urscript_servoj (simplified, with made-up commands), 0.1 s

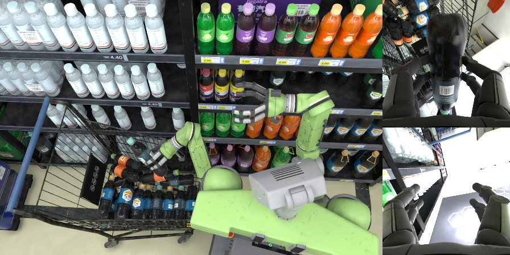R joints -28 28 84 55 105 -112 -53, 335 206 1493, -13 98 -12, -97 -10 21, 102, tips 19 -59 147, 18 59 147, -18 59 147, -18 -59 147. L joints 35 -17 48 98 -3 -146 -18, 229 554 1018, -48 66 -58, -82 -10 57, 56, tips 19 36 146, 18 -36 146, -18 -36 146, -18 36 146. Torso joints 701. Base. Camera -257 151 2432, 44 17 -88, 27 -96 -5
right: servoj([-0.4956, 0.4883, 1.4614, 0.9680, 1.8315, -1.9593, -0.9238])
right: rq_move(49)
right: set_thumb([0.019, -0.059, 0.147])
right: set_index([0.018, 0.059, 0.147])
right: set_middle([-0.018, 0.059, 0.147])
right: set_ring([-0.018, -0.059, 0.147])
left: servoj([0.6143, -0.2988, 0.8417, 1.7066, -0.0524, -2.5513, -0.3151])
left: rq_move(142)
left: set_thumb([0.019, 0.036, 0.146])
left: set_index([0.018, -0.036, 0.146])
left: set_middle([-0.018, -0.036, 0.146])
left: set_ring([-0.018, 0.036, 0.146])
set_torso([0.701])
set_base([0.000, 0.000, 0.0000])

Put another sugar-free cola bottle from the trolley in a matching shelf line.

right: servoj([-0.5192, 0.6309, 1.4161, 0.8495, 1.9779, -1.9673, -0.9300])
right: rq_move(48)
right: set_thumb([0.019, -0.058, 0.147])
right: set_middle([-0.018, 0.058, 0.147])
left: servoj([0.5292, -0.2508, 0.8314, 1.6738, -0.3040, -2.5740, -0.2175])
left: rq_move(171)
left: set_thumb([0.019, -0.001, 0.132])
left: set_index([0.018, 0.015, 0.123])
left: set_middle([-0.018, 0.015, 0.123])
left: set_ring([-0.018, -0.014, 0.123])
set_base([0.000, 0.000, 0.0002])
